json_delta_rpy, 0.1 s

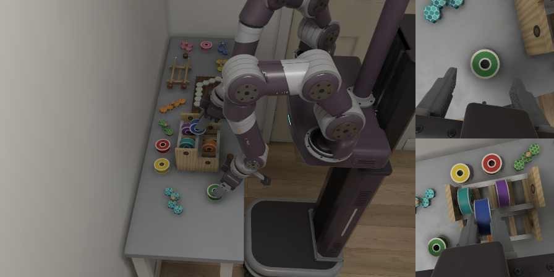R 427 2 176, 49 0 -87, -1 -100 0, 20. L 343 178 84, 37 -18 -91, -42 -91 0, 78. Base. Camera 351 891 1106, 4 -66 -75, -100 -6 0

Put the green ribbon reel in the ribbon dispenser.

{"right": {"position": {"x": 7.6, "y": 0.0, "z": -4.7}, "grip": 0.00}, "left": {"position": {"x": 5.7, "y": -2.0, "z": -10.8}}}
